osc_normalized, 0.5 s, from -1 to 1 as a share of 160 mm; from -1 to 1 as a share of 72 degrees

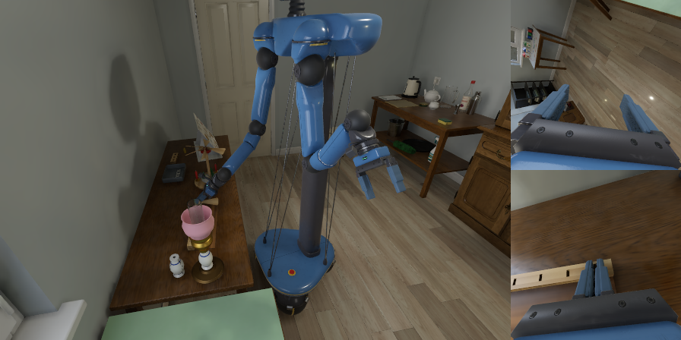R 556 -107 815, 70 -18 -69, -25 -97 -1, 7. L 68 648 1229, -2 68 -73, 17 -72 -67, 94. Base. Camera 601 1096 1668, -27 -82 -50, -94 33 -5

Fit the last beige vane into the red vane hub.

[-0.016, -0.006, 0.161, 0.000, 0.000, -0.003, 1.00, 0.000, 0.000, 0.000, 0.000, 0.000, 0.000, -1.00, 0.000, 0.000, 0.000]
